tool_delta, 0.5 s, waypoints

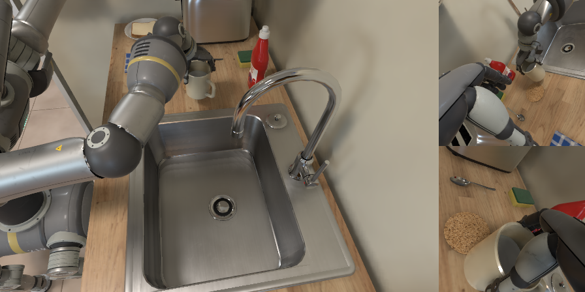R -55 514 641, -1 100 0, 64 1 77, 75, tips 12 -6 104, 18 82 105, 4 82 106, -11 78 102, -23 79 90. L -298 267 762, 0 100 0, -93 0 36, 81, tips 13 10 103, 18 -89 104, 3 -89 105, -11 -90 102, -24 -88 86. Camera 1541, 2 81 59, 100 -3 0

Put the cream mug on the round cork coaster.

R557551514499500494485t499526502i499486502m499489500r502492500l500500500 L501501499500500500500
